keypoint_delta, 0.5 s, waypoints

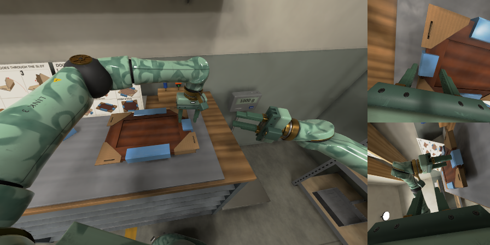R 177 277 290, -95 0 30, 0 100 -1, 30. L 16 372 390, -13 99 -2, -98 -13 -14, 56. Base. Head 12 45. Camera 493, 0 71 71, 100 0 0

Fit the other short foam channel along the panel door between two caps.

R500500500 L453499500495501504505501498 E500500
